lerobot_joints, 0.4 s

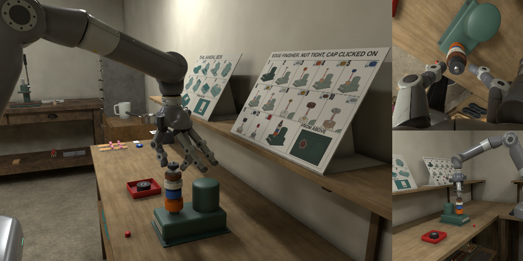R joints -33 21 -18 92 -17 81 47, 582 172 235, 0 -1 -100, 55 -84 1, 47, tips 0 -36 176, 30 124 157, 0 34 178, -30 123 159. Torso joints 706. Camera 264 -660 543, 42 88 -23, 90 -43 0
{"j1.pos": -32.6, "j2.pos": 20.8, "j3.pos": -17.9, "j4.pos": 91.8, "j5.pos": -16.9, "j6.pos": 80.9, "j7.pos": 47.2, "grip.pos": 31, "thumb_x.pos": 0.0, "thumb_y.pos": -36.2, "thumb_z.pos": 176.0, "index_x.pos": 30.3, "index_y.pos": 124.4, "index_z.pos": 156.9, "middle_x.pos": 0.0, "middle_y.pos": 34.0, "middle_z.pos": 178.2, "ring_x.pos": -30.3, "ring_y.pos": 122.9, "ring_z.pos": 158.7, "t1.pos": 705.9}

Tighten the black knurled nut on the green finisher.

{"j1.pos": -25.9, "j2.pos": 20.4, "j3.pos": -9.5, "j4.pos": 91.8, "j5.pos": -19.8, "j6.pos": 80.6, "j7.pos": 3.4, "grip.pos": 31, "thumb_x.pos": 0.0, "thumb_y.pos": -36.1, "thumb_z.pos": 176.0, "index_x.pos": 30.3, "index_y.pos": 123.9, "index_z.pos": 157.4, "middle_x.pos": 0.0, "middle_y.pos": 34.4, "middle_z.pos": 178.1, "ring_x.pos": -30.3, "ring_y.pos": 125.0, "ring_z.pos": 157.2, "t1.pos": 705.9}
